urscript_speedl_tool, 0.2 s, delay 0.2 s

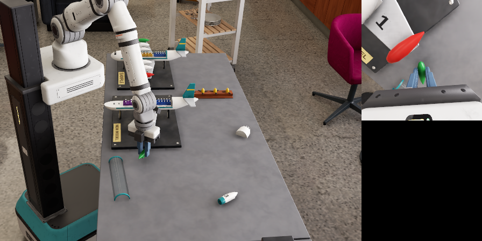R -89 1033 1325, 0 100 0, 90 0 -43, 18. Base. Camera 1073, 3 55 83, 100 -5 0

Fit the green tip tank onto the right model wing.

speedl(in_tool([0.151, -0.078, -0.205, -0.01, -0.01, -0.52]), a=5)
rq_move(255)
set_base([0.000, 0.000, 0.00])
